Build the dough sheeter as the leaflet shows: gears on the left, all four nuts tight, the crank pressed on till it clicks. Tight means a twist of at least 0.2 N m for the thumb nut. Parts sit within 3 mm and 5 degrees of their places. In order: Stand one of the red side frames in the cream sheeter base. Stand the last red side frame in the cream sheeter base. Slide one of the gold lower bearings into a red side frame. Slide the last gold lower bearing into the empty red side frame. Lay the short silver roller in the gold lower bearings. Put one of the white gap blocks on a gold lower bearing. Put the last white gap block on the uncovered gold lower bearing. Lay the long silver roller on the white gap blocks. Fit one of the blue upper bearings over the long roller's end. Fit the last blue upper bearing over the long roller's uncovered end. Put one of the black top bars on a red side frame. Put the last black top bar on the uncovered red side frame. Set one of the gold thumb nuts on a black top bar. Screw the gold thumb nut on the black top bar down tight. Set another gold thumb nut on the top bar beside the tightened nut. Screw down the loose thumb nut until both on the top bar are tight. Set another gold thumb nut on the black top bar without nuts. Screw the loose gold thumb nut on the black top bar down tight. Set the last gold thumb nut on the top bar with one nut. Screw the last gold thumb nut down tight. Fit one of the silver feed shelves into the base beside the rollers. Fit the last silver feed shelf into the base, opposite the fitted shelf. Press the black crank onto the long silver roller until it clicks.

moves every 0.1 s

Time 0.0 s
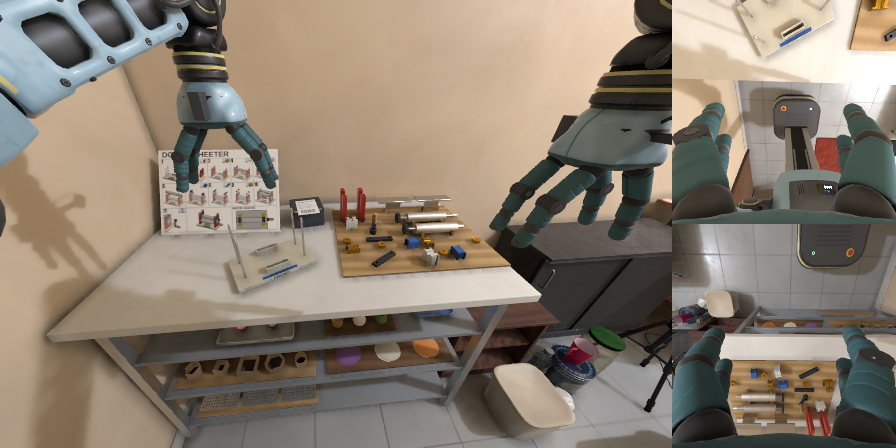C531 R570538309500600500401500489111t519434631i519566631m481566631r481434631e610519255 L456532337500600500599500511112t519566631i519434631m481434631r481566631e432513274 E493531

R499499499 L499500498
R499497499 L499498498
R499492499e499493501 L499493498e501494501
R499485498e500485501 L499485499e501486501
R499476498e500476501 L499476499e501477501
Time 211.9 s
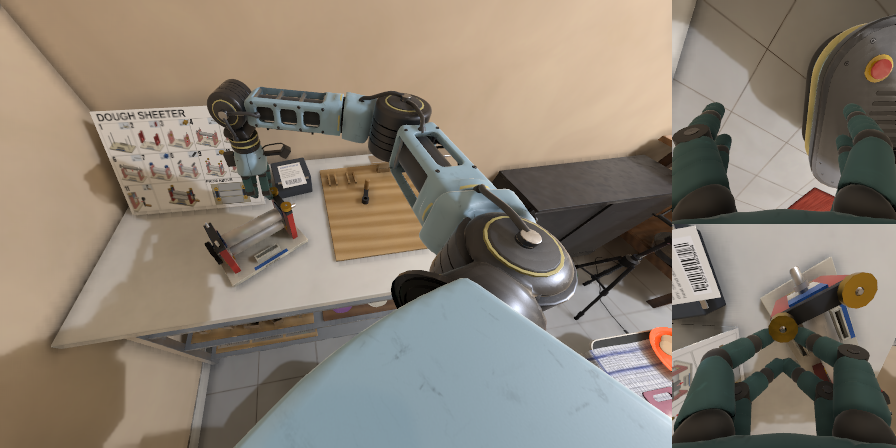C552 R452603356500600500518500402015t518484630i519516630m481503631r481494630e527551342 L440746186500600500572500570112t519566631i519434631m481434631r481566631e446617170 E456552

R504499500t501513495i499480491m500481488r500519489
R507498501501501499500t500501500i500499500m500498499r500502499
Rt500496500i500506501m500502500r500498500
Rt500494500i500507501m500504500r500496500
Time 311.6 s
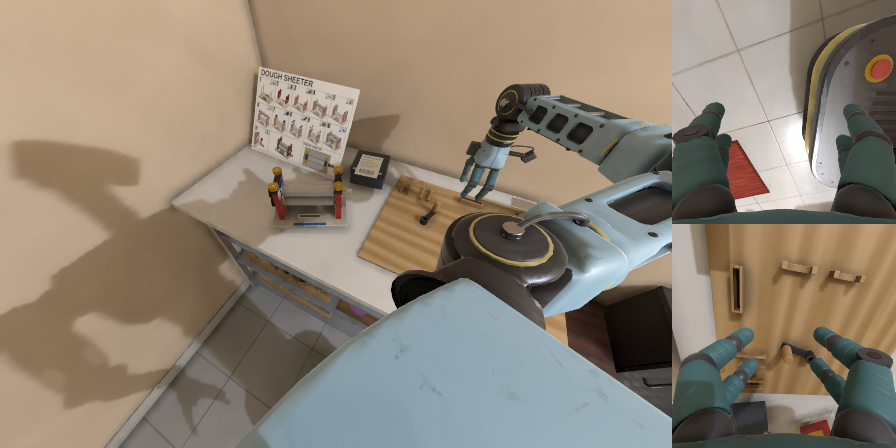C552 R594607367497600493468492406057t518463631i519537631m481536631r481463631e603545294 L440746187500600500572500570112t519566631i519434631m481434631r481566631e445617170 E456552

R575510486503507498500
R575510486503506498500
R575510486503506497500
R575510485503506497500
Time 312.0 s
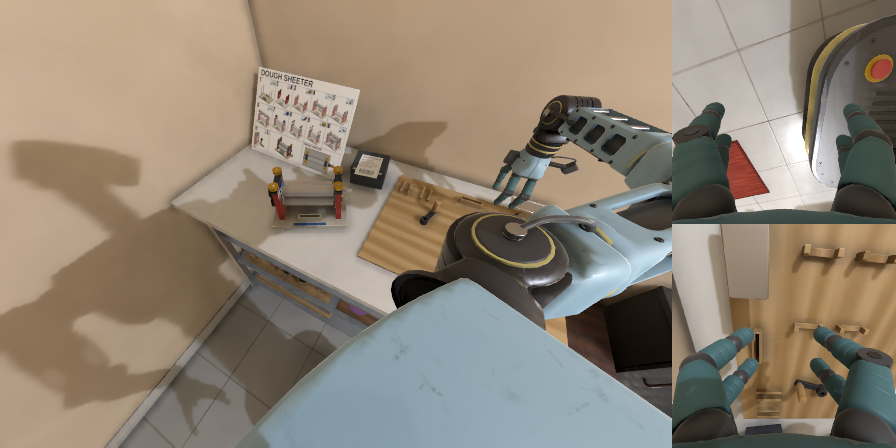C552 R621611362497600496460496408057t518463631i519537631m481536631r481463631e604546290 L439746187500600500572500570112t519566631i519434631m481434631r481566631e445617170 E456552

R572510486503506497500
R569509487503506497500e498514515
R560508489502505498500
R550506491
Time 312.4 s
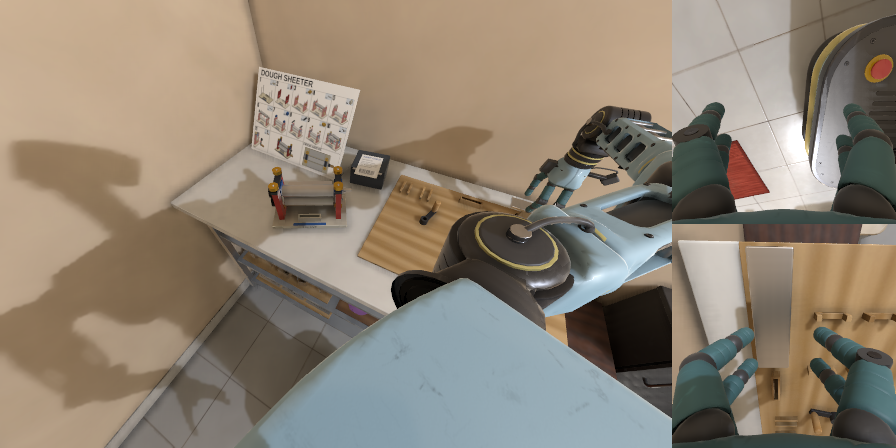C552 R643615358498600499454499411057t518463631i519537631m481536631r481463631e603550294 L439746187500600500572500570112t519566631i519434631m481434631r481566631e445617170 E456552

R532504494501502498500
hold
hold
hold
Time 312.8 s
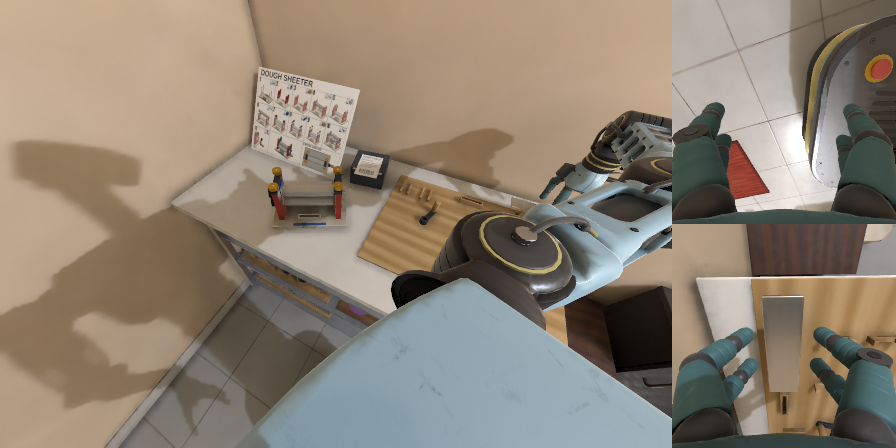C552 R651616356500600500453500412057t518463631i519537631m481536631r481463631e602552298 L439746187500600500572500570112t519566631i519434631m481434631r481566631e445617170 E456552

hold
hold
R499499500
hold
R498499501
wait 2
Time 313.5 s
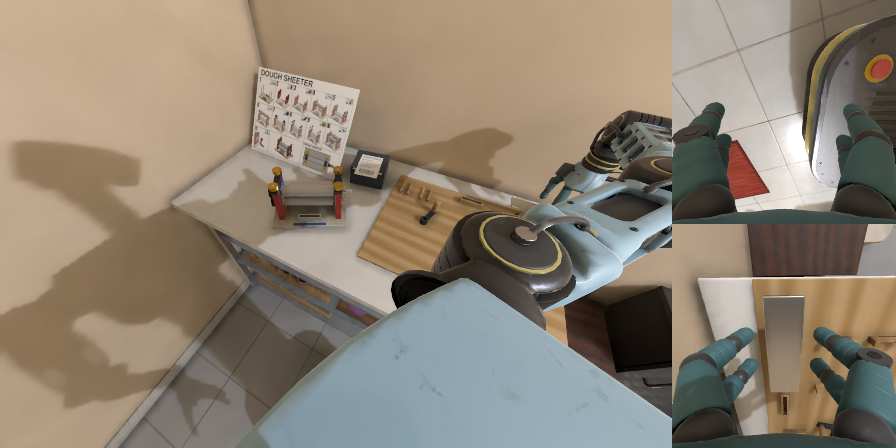C552 R651616356500600500453500412057t518463631i519537631m481536631r481463631e602552298 L439746187500600500572500570112t519566631i519434631m481434631r481566631e445617170 E456552

hold
hold
R499506500
R499513499
R499517499
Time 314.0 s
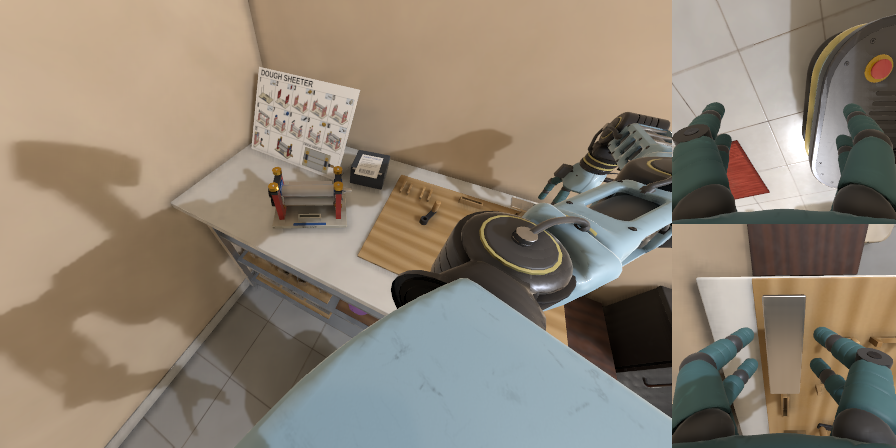C552 R651617356500600500453500412057t518463631i519537631m481536631r481463631e602552299 L439746187500600500572500570112t519566631i519434631m481434631r481566631e445617170 E456552

R499515500t500505500i500495500m500496500r500505500
R499510500t500507499i500490499m500490499r500510499
R499505500500501500500t500504500i500496500m500495500r500504500
Rt500505500i500496500m500495500r500505500
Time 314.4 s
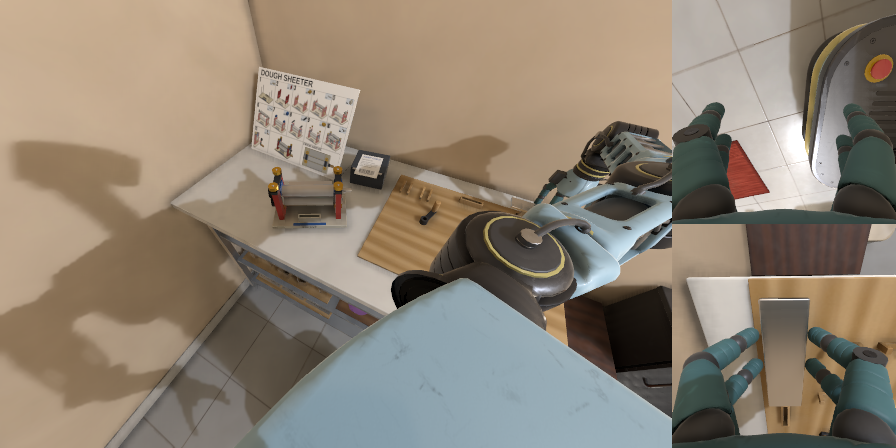C552 R651622356500600500453500412045t518469631i519530630m481530630r481470631e601554299 L439746187500600500572500570112t519566631i519434631m481434631r481566631e445617170 E456552

R499500499500500500500t500504501i500496501m500496501r500504501
Rt500505500r500505500
R499499499500500500500t501500500i500499500m500501500r500500501
Rt500509498i500486497m500486497r500514497
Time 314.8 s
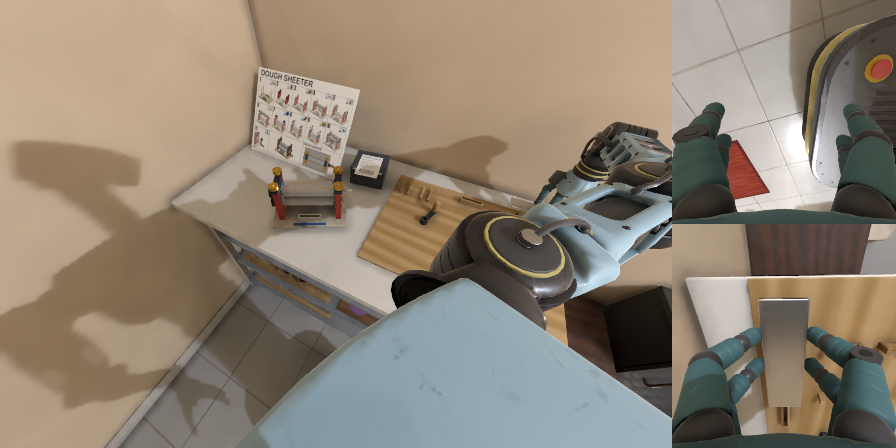C552 R651622356500600500452500412041t519471631i519529631m481529631r481471632e601554300 L439746187500600500572500570112t519566631i519434631m481434631r481566631e445617170 E456552

Rt500519494i500472490m500472490r500528490
Rt500525491i500463484m500463484r500537483
Rt500524491
hold
hold
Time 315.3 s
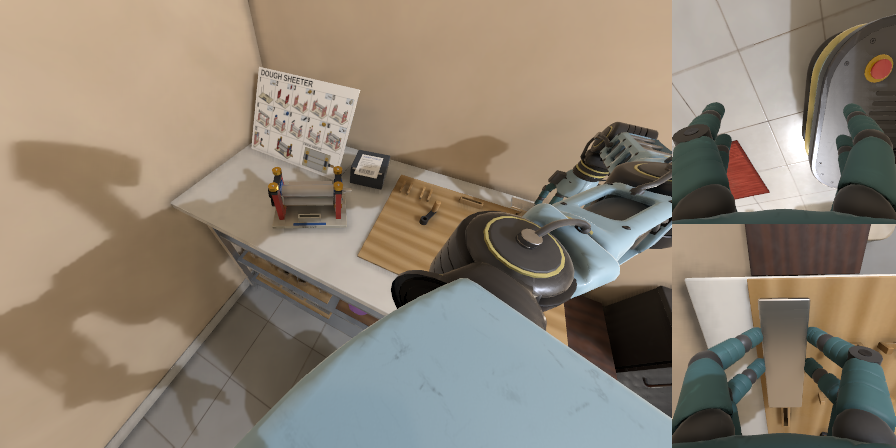C552 R651622356500600500452500412037t519474630i519527631m481528631r481474631e601554299 L439746187500600500572500570112t519566631i519434631m481434631r481566631e445617170 E456552

hold
hold
hold
R499498499
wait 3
R499495499
R499490499
R499484499
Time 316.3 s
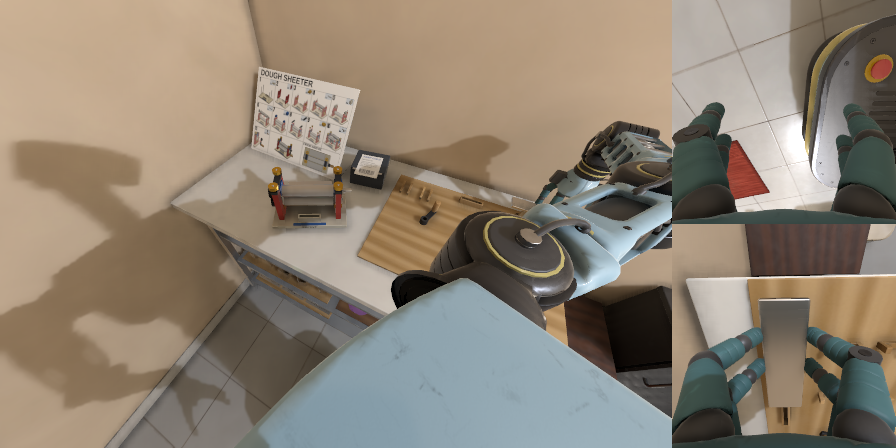C552 R651621356500600500452500412037t519474630i519527631m481528631r481474631e601554299 L439746186500600500572500570112t519566631i519434631m481434631r481566631e445617170 E456552

R497479499
R487476499500499500500
R474475498500498500500
R455479498501496499500e510484460
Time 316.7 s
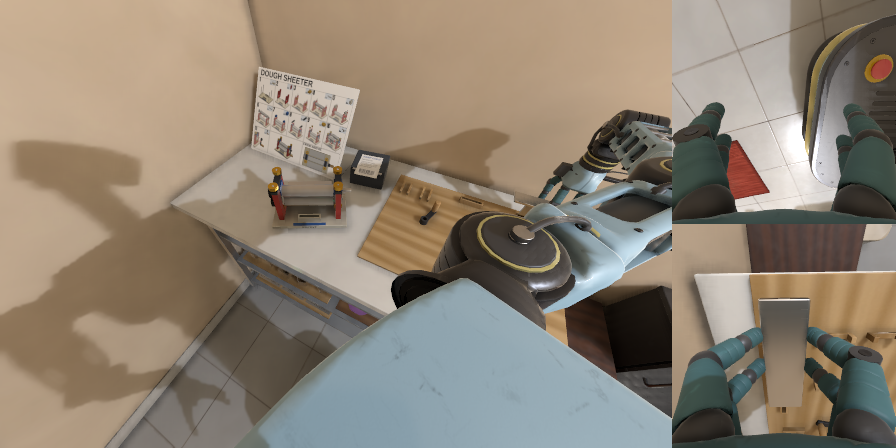C552 R648615356500600500453500412037t519474630i519527631m481528631r481474631e603550295 L439746186500600500572500570112t519566631i519434631m481434631r481566631e445617170 E456552

R440483497502495499500
R429487497503494499500
R424489496503493500500t500522492i500464483m500463483
R423491496503493500500
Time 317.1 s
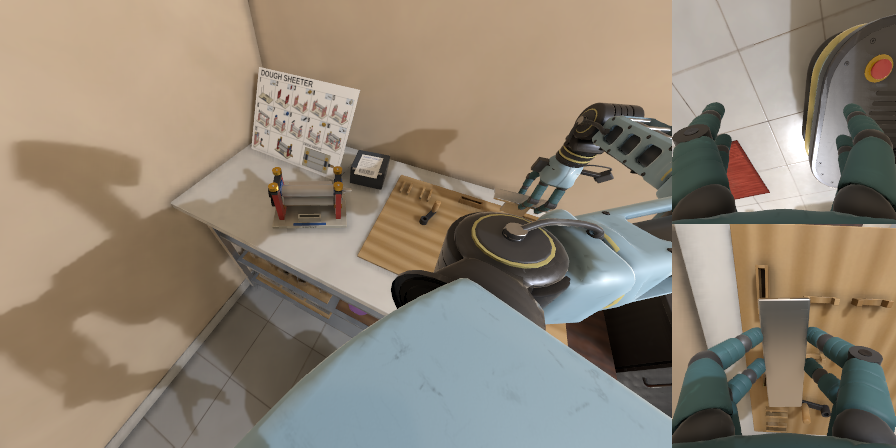C552 R632611356502600502457503410037t519474630i519527631m481528631r481474631e605545282 L439746187500600500572500570112t519566631i519434631m481434631r481566631e445617170 E456552

R422491496503493500500e501493478
R422492496503493500500
R422491497503492501500
R423491497503492501500
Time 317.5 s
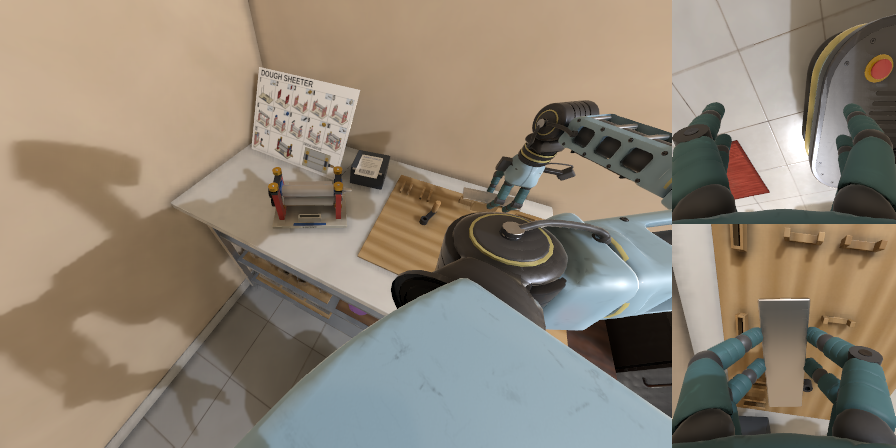C552 R606608355504600506465507406037t519474630i519527631m481527631r481474631e606542276 L439746187500600500572500570112t519566631i519434631m481434631r481566631e445617170 E456552

R423491497503492501500
R423491496503493500500e499498508
R423491496503493500500e499501514
R423491496503493501500e498502521
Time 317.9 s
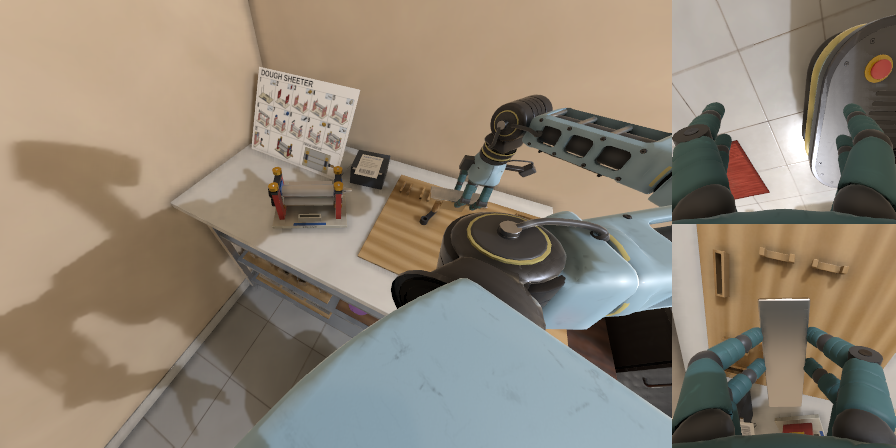C552 R582605354504599510473511404037t519474630i519527631m481527631r481474631e605540278 L440746187500600500572500570112t519566631i519434631m481434631r481566631e445616170 E456552

R423492496503493501500e498503526
R423492496503493501500
R423492496503492501500
R423491496503492500500
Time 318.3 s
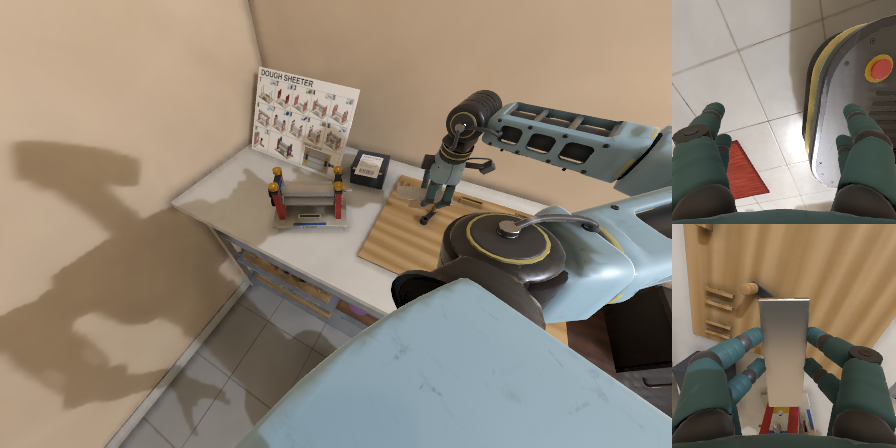C552 R559603354504599514480514403037t519474630i519527631m481527631r481474631e604541287 L440746187500600500572500570112t519566631i519434631m481434631r481566631e445616170 E456552

R423491496503492501500
R423491496503493501500
R423491497503493501500
R423491496503493501500
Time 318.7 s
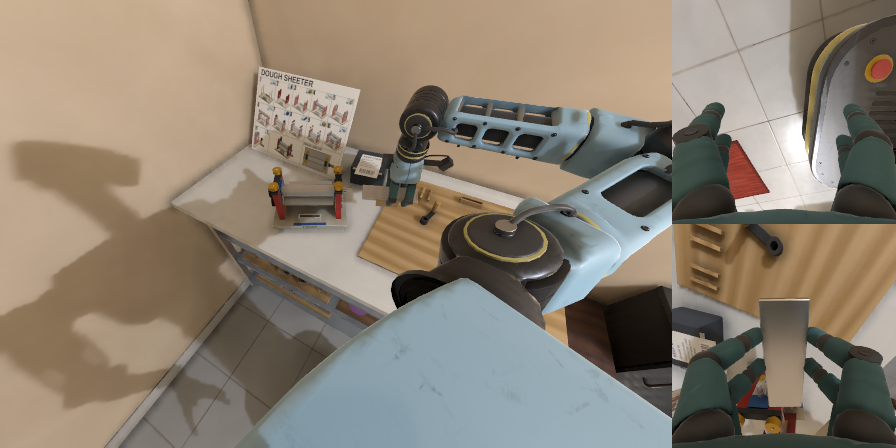C552 R538600353503599517488517402037t519474630i519527631m481527631r481474631e599543304 L440746187500600500572500570112t519566631i519434631m481434631r481566631e445616170 E456552

R423491497503492501500
R425491496503493501500
R427492496503493501500
R434492496503494501500
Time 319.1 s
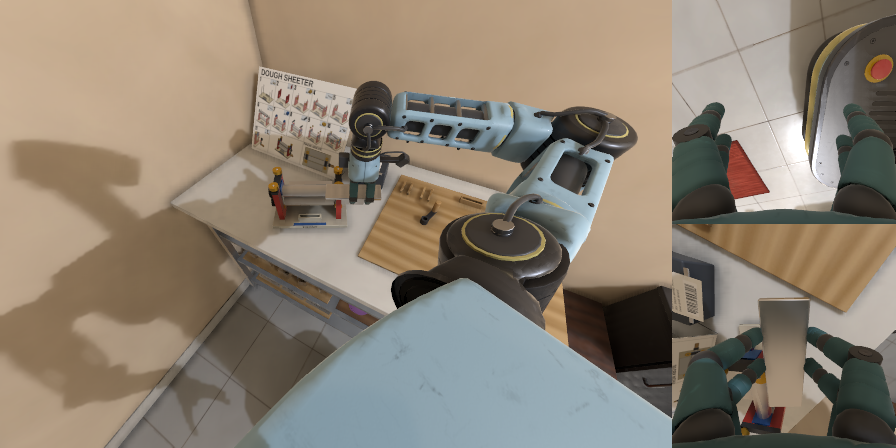C552 R512598352501598520496520402037t519474630i519527631m481527631r481474631e585550324 L440746187500600500572500570112t519566631i519434631m481434631r481566631e445616170 E456552

R443494496502495501500
R458500497502497501500e462511525
R471506497
R485507498
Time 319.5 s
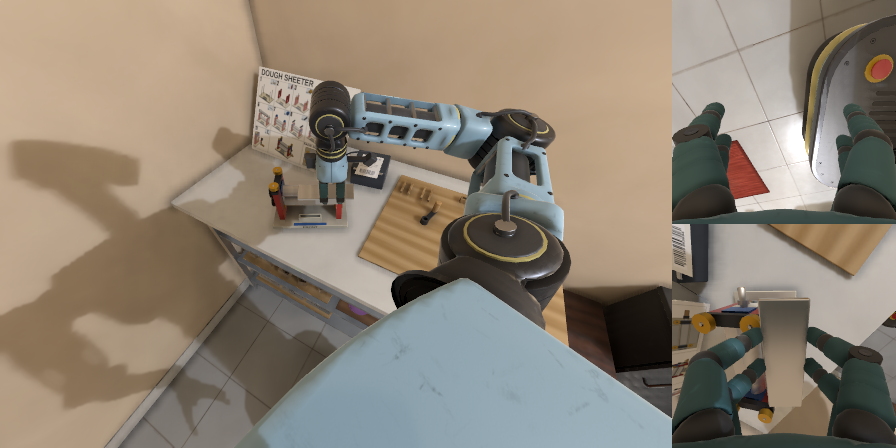C552 R497598352501598522500522402037t519474630i519527631m481527631r481474631e572555334 L440746186500600500572500570112t519566631i519434631m481434631r481566631e446616170 E456552

R493504498
hold
hold
hold
R500499499500499500500
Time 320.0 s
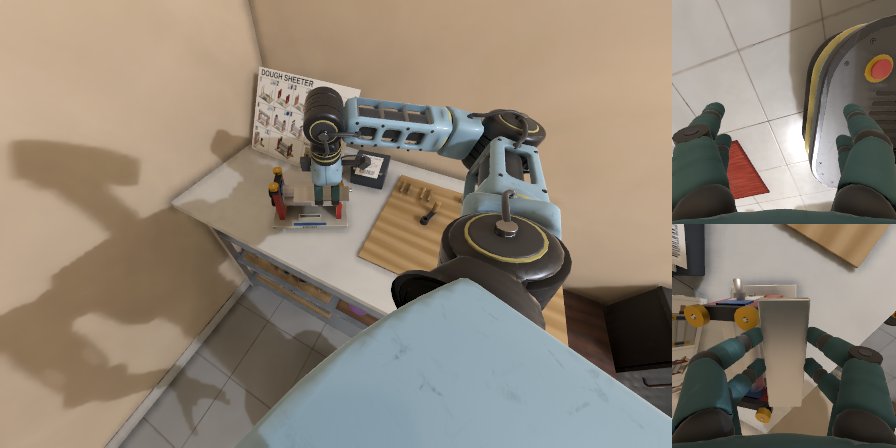C552 R495599352500598522500522402037t519474630i519527631m481527631r481474631e570555335 L440746186500600500572500570112t519566631i519434631m481434631r481566631e445617170 E456552

hold
R498493500
R493483502
R484483506
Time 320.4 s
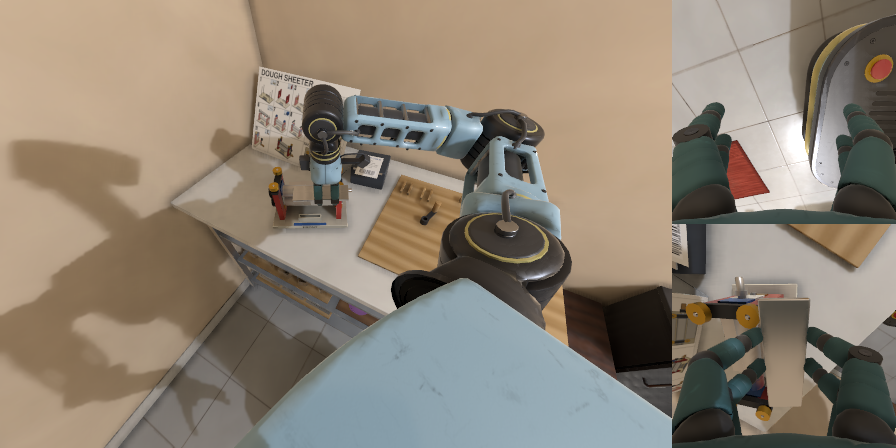C552 R494598352500598522501522402037t519474630i519527631m481527631r481474631e569555335 L440746187500600500572500570112t519566631i519434631m481434631r481566631e445617170 E456552

R474494512
R470513513
R475531511500499501500
R484540507
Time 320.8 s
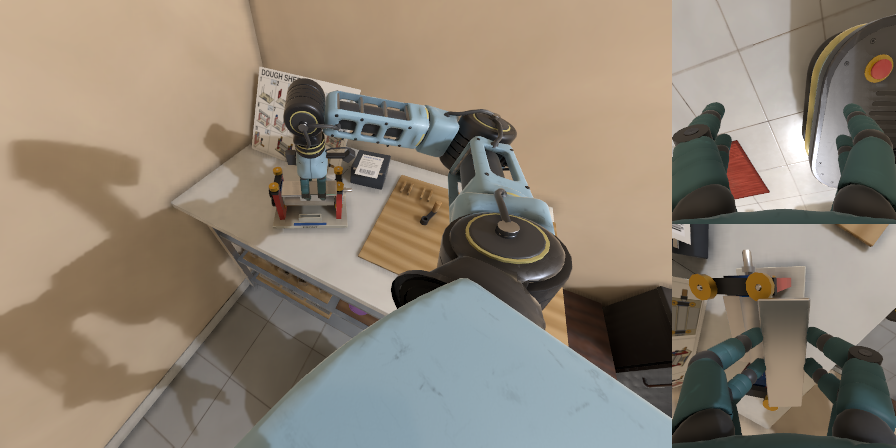C552 R486599356500598521501521402037t519474630i519527631m481527631r481474631e561557339 L440746186500600500572500570112t519566631i519434631m481434631r481566631e446617170 E456552

R492541503501499501500
R497536500
R499530499
R500521499t500522493i501463483m501463483r501535484
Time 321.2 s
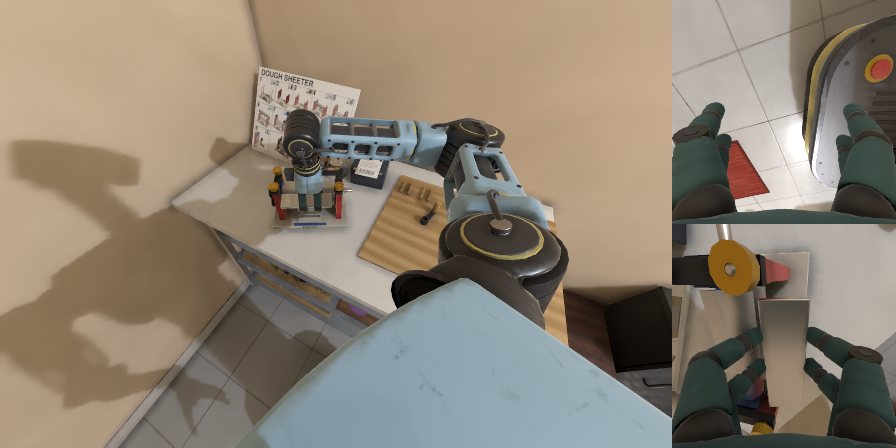C552 R484611357499598522502522402037t519474630i519527631m481527631r481474631e560561339 L440746186500600500572500570112t519566631i519434631m481434631r481566631e445617170 E456552

R500512499
hold
hold
hold
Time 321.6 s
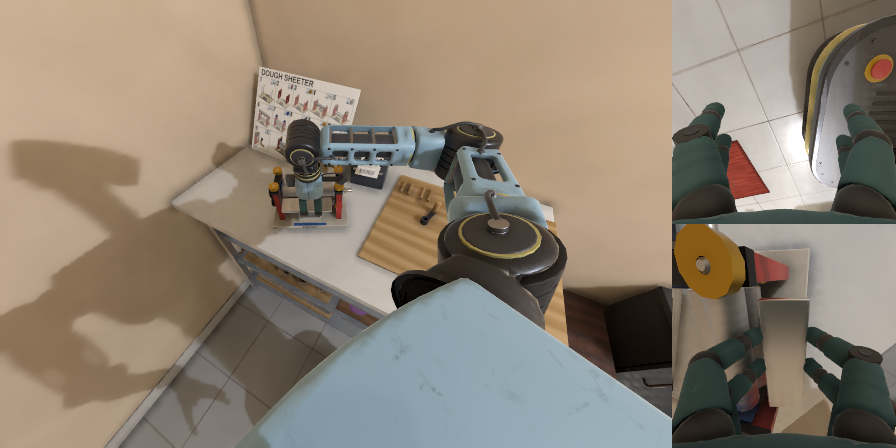C552 R483615357499598522502522403037t519474630i519527631m481527631r481474631e560562338 L440746186500600500572500570112t519566631i519434631m481434631r481566631e446617170 E456552

hold
hold
R501499499
R502499498
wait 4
R500499499
R500500500
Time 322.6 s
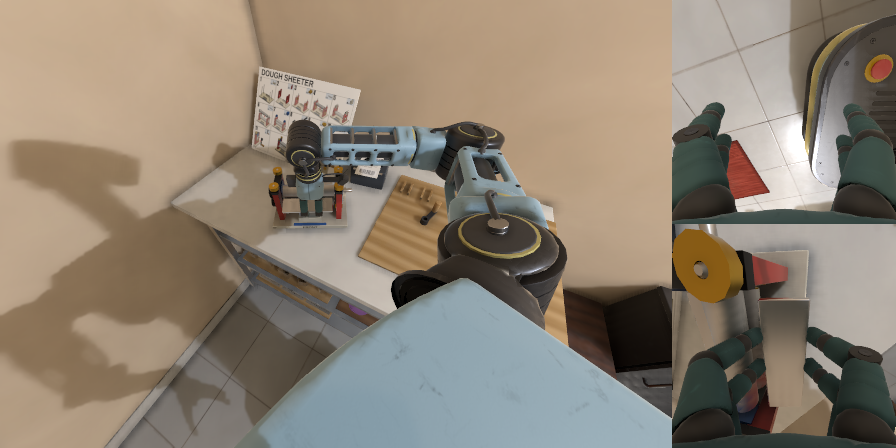C552 R484615357499598522502522403037t519474630i519527631m481527631r481474631e560562338 L440746186500600500572500570112t519566631i519434631m481434631r481566631e446617170 E456552

R500502499
R500504498
R500505497
R500505497
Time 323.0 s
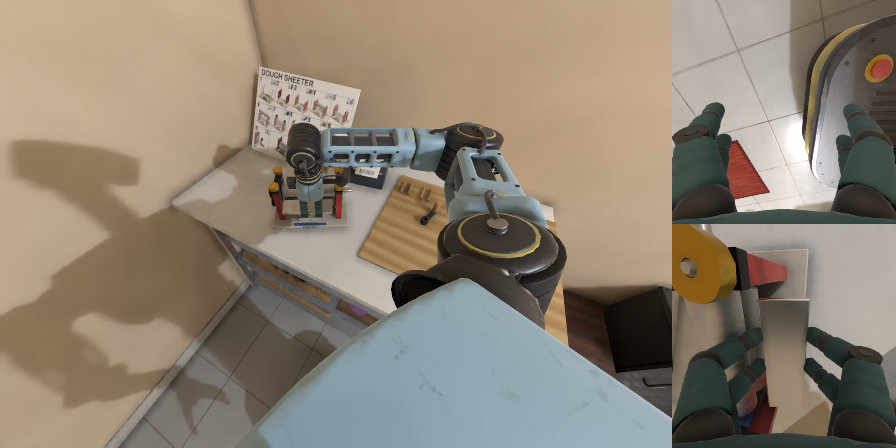C552 R484616357499597522502522403037t519474630i519527631m481527631r481474631e560562338 L440746186500600500572500570112t519566631i519434631m481434631r481566631e446617170 E456552

R500504498
R500503499t500521493i501463482m501463482r501535484
Ri501463482m501463482r501535484
Ri501463482m501463482r501535484
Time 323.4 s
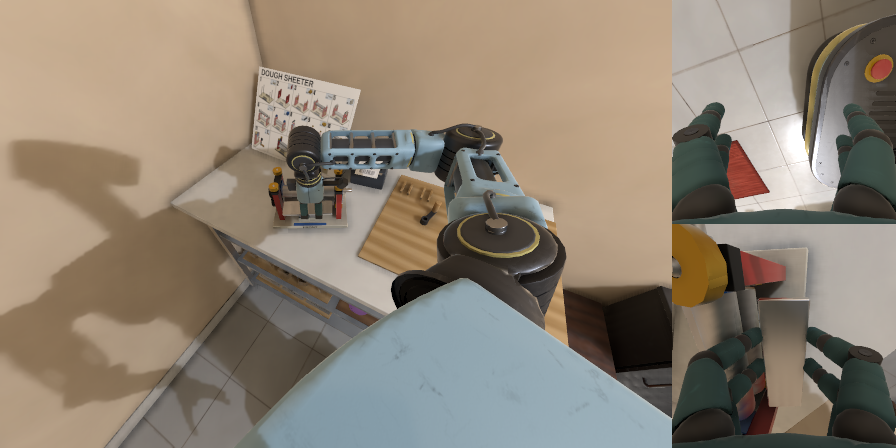C552 R484618357499597522502522403037t519474630i519527631m481527631r481474631e560563338 L440746186500600500572500570112t519566631i519434631m481434631r481566631e445617170 E456552

Ri501464483m501463483r501535484
Ri501464483m501463483r501535484
Ri501464483m501463483r501535484
Rt500513497i501477492m501476492r501523493
R501499498t500502499i500496499m500496499r500504499
Rt500498500i500502500m500502500r500498500
Rt500497500i500504500m500504500r500497500
Rt500497500i500504500m500504500r500497500
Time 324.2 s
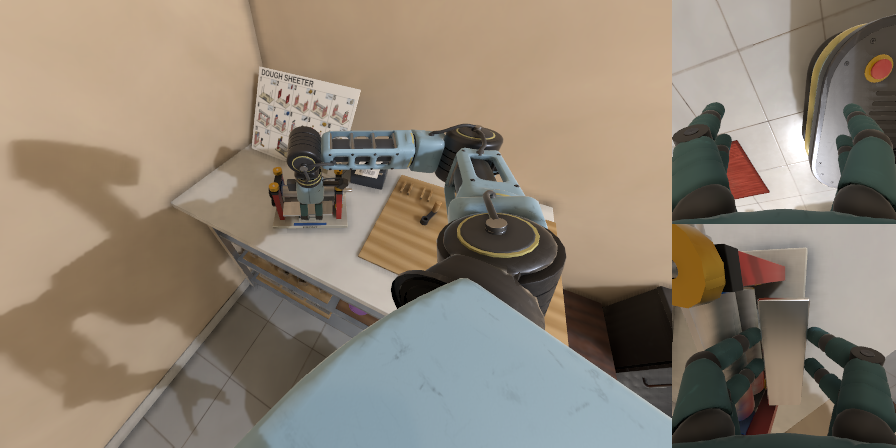C552 R484618357499597522502522403043t519471630i519530631m481530631r481471631e560563338 L440746186500600500572500570112t519566631i519434631m481434631r481566631e446617170 E456552

hold
R500499499i500501500
Rt500499500i500501500r500498500
hold
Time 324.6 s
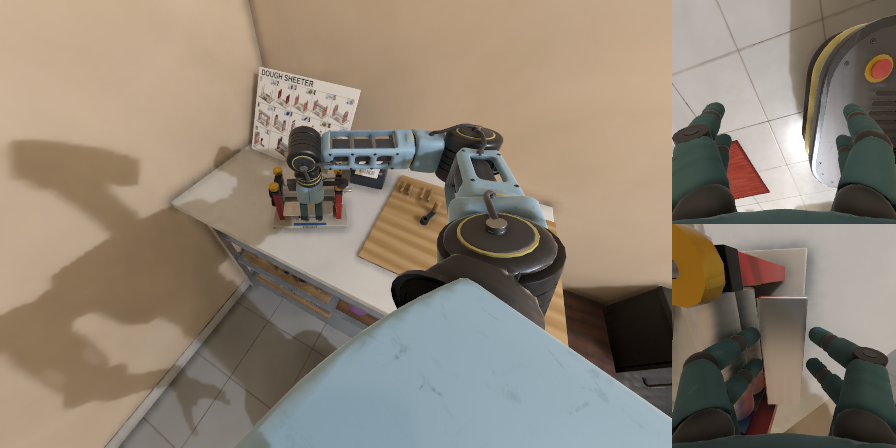C552 R484618357499597522502522403046t519469630i519532631m481532631r481469631e560563338 L440746187500600500572500570112t519566631i519434631m481434631r481566631e445617170 E456552

Rt500499500
R500499498
R500497498r500498500
R500496498
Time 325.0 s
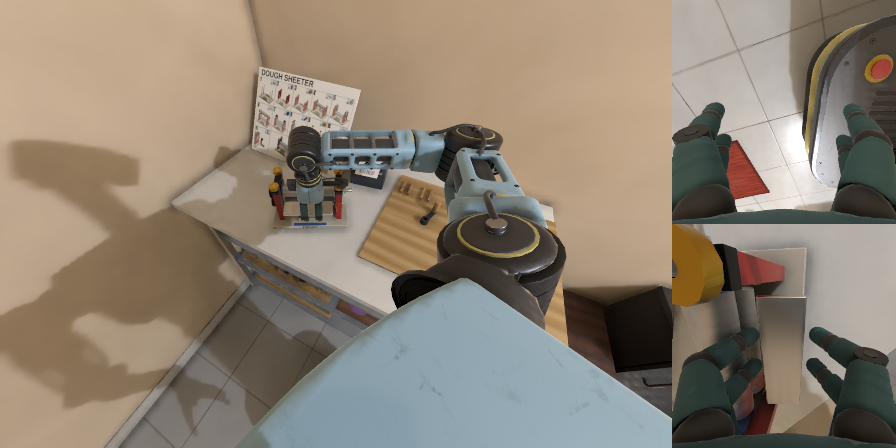C552 R484617356499597522502522403048t519468630i519532631m481532631r481468631e560563338 L440746187500600500572500570112t519566631i519434631m481434631r481566631e445617170 E456552

R501494499r500499500
R501492499
R501486499
R500484499
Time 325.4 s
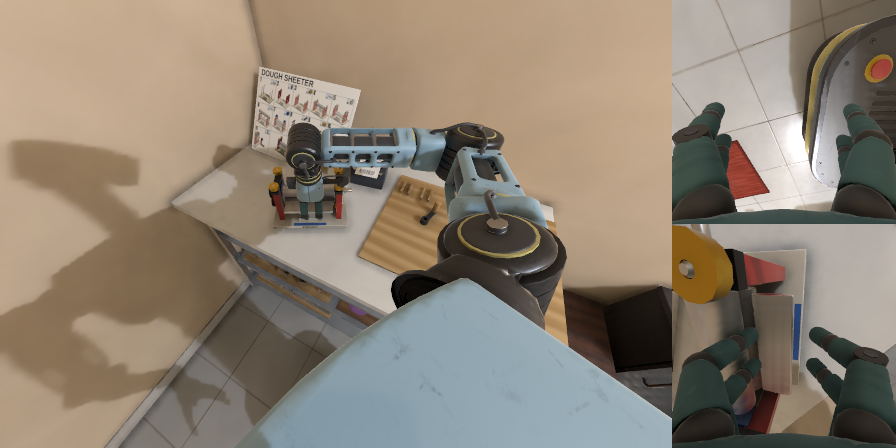C552 R484616356499597522502522403048t519468630i519532631m481532631r481467631e560562338 L440746187500600500572500570112t519566631i519434631m481434631r481566631e445617170 E456552

R500487499t500499500
hold
hold
hold
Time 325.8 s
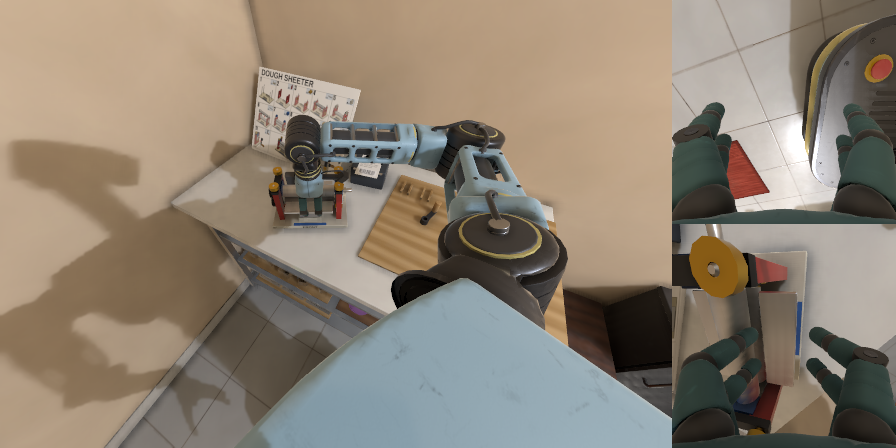C552 R484612356499597522502522403048t519467630i519532631m481532631r481467631e560561338 L440746187500600500572500570112t519566631i519434631m481434631r481566631e446617170 E456552

Rt500500501
hold
hold
R502485499500501500500
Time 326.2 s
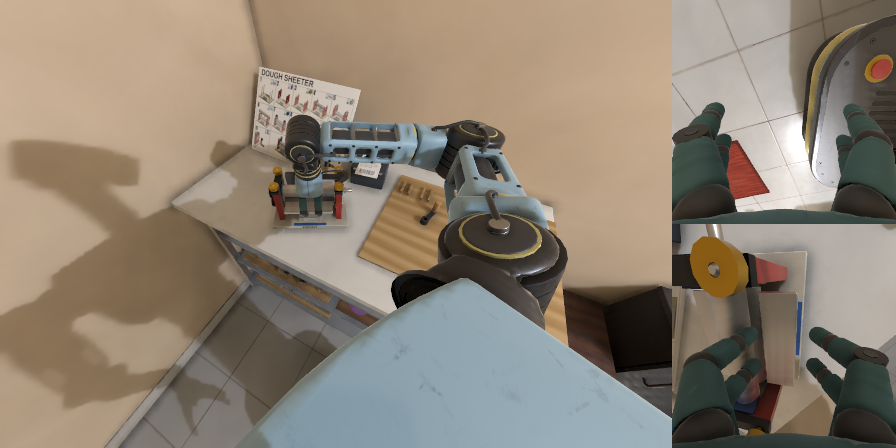C552 R484612356499597522502522403049t519467631i519532631m481532631r481467631e560561338 L440746187500600500572500570112t519566631i519434631m481434631r481566631e445617170 E456552

R505470499499504500500e502488501
R515457499498515500500
R526454499497527500500
R539466499497538500500
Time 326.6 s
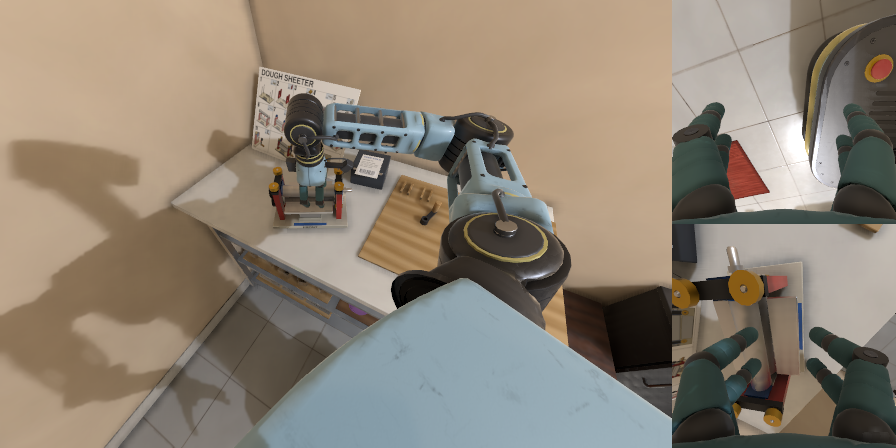C552 R487602356501598521490521403048t519467631i519532631m481532631r481467631e562558338 L440746186500600500572500570112t519566631i519434631m481434631r481566631e446617170 E456552

R549480499496544500500t500505500i500496500m500496500r500505500
R555496500496547501500t500507499i500491499m500490499r500510499
R557507500495549502500t500503500i500496500m500496500r500504500
R557514499496549502500t500509498i500488498m500488498r500512498
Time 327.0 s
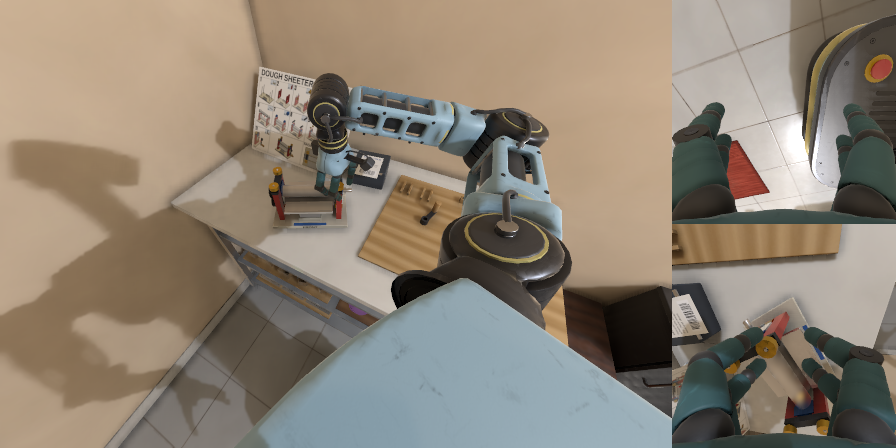C552 R503598356508599514445516418038t519473631i519527630m481526630r481473631e572554334 L440746187500600500572500570112t519566631i519434631m481434631r481566631e445617170 E456552

R557517499496549502500t500499501i500501501m500502501r500499501
R557518499497549503500t500498501
R557518499497548503500t500496501r500495501
R557519499498548504500
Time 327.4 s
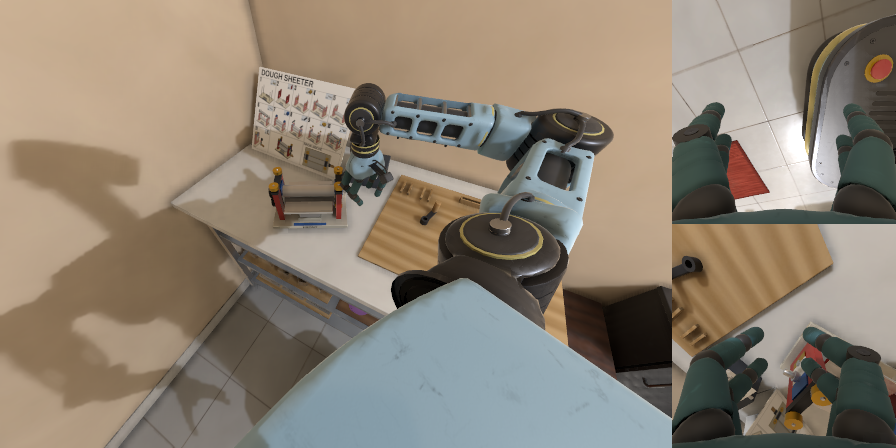C552 R518603356510599506414512451037t519473632i519526631m481526631r481474631e585550324 L440746187500600500572500570112t519566631i519434631m481434631r481566631e445617170 E456552

R557519499499548504500m500501500e534485460
R557518499499548504500e530485459
R556518499500548504500e527487459
R556518498500548504500
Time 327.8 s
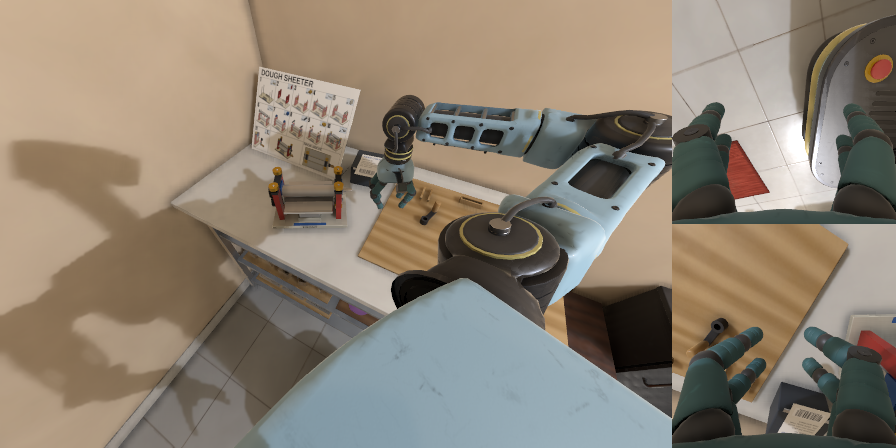C552 R538610356506600499400506507039t519472631i519527631m481528631r481472631e595545311 L440746187500600500572500570112t519566631i519434631m481434631r481566631e445617170 E456552

R556518498501548504500
R556518498502547504500
R554519498502545503500e509477468
R545521499502535502500e498464483
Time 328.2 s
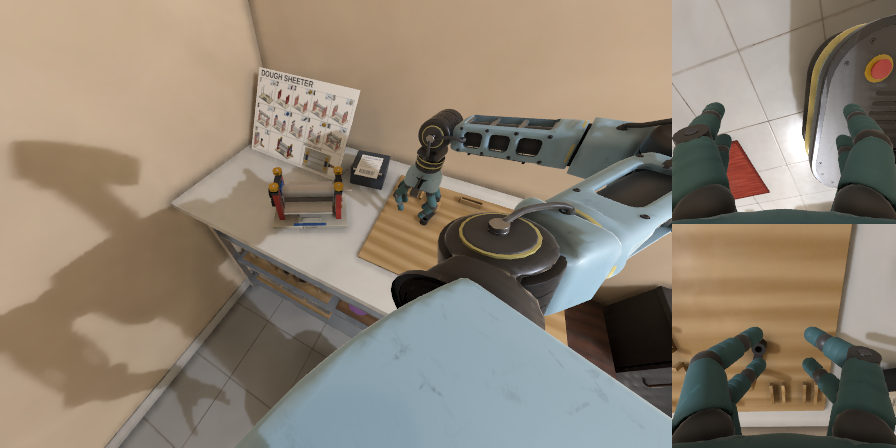C552 R554615356501600499414502551039t519472631i519527631m481528631r481472631e601540299 L440746187500600500572500570112t519566631i519434631m481434631r481566631e445617170 E456552

R534521499501524501500e490458496
R520515500501513500500e489467503
hold
hold
